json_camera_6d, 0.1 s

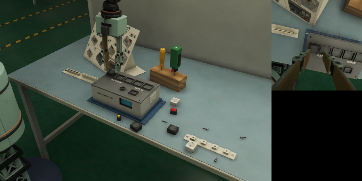R -113 -117 1230, -3 87 49, 88 26 -41, 48. Base. Camera 759, -2 -83 -56
{"arm": {"position": [-0.113, -0.117, 1.230], "rotation": [0.483, -0.421, 0.768, 0.875, 0.259, -0.408], "gripper": 0.048}, "base": [0.000, 0.000, 0.000]}

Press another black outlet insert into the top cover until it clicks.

{"arm": {"position": [-0.097, -0.100, 1.195], "rotation": [0.348, -0.464, 0.815, 0.937, 0.195, -0.289], "gripper": 0.040}, "base": [0.000, 0.000, 0.000]}
